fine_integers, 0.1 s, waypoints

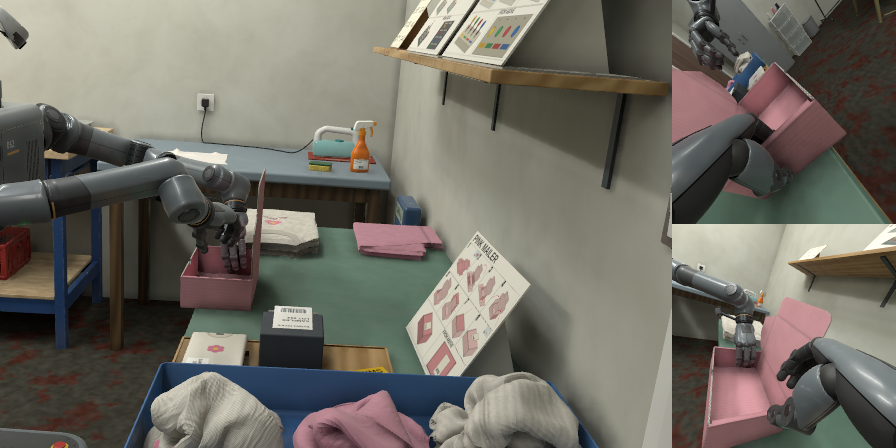R 604 -164 175, -7 46 -88, 56 75 35, 33, tips 17 22 124, 26 72 124, 6 72 124, -15 72 121. L 610 123 27, 16 -6 -99, -6 100 -8, 4, tips 16 -40 123, 25 -60 124, 6 -62 122, -14 -63 120. Base. Camera 848 -1641 626, 1 97 -26, 100 1 8
60430,-16382,17460,-8091,-27472,-6429,3330,1689,2190,12360,2579,7167,12422,560,7172,12431,-1479,7160,12092,60975,12307,2740,-1018,29828,-1052,378,1566,-4028,12302,2465,-5955,12385,560,-6158,12246,-1398,-6252,12029,0,0,0

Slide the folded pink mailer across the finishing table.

63373,-16346,20601,-10186,-23118,-8448,3363,1676,2162,12319,2571,7188,12426,560,7191,12437,-1476,7171,12115,60889,12138,1841,-959,29894,-1106,0,2071,-6742,11034,2293,-4456,11817,560,-5918,12194,-1405,-6033,11962,-2,0,5
